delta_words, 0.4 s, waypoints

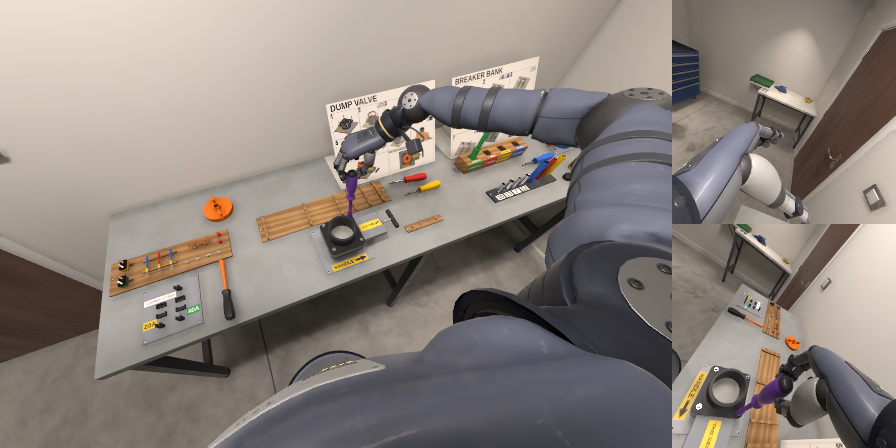R 43 491 464, -9 100 -2, -99 -10 -7, 18, tips 11 31 123, 24 66 126, 5 63 125, -11 43 56, -22 42 51. L -506 151 99, -65 54 53, 63 0 78, 96, tips 15 12 123, 21 -106 124, 4 -106 125, -13 -107 122, -28 -104 102. Base. Head -22 57. Camera 1614, 0 84 54, 100 0 0

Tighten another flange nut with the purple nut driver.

R right 3 down 8 tipnear 1 cw 6 tipright 1 close 15t507524492i497484495m501491496r501499501l500500500 L right 1 away 2 tipaway 0 B500500499 E501499
